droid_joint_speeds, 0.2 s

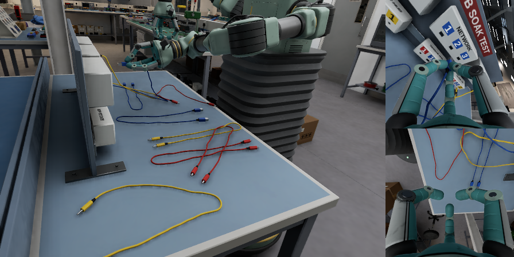R joints 124 46 -116 115 -99 95 -114, 439 -232 232, 2 0 -100, 84 -54 2, 26, tips 0 -21 133, 18 11 132, -18 10 133. L joints 83 19 -103 108 35 -104 -50, 648 23 192, 97 -4 -25, 24 -7 97, 7, tips 0 7 146, 12 -6 146, -12 -8 147. Torso joints 401. Base. Camera 827 859 384, -41 -79 -46, -90 43 8

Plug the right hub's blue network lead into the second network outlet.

[0.05, 0.14, -0.02, 0.16, -0.01, 0.02, -0.35, 0.82, 0.000, 0.000, 0.000, 0.000, 0.000, 0.000, 0.000, 0.000, 0.000, 0.03, -0.06, -0.08, -0.41, -0.20, 0.47, -0.14, 1.00, 0.000, 0.000, 0.000, 0.000, 0.000, 0.000, 0.000, 0.000, 0.000, 0.000, 0.000, 0.000, 0.00]
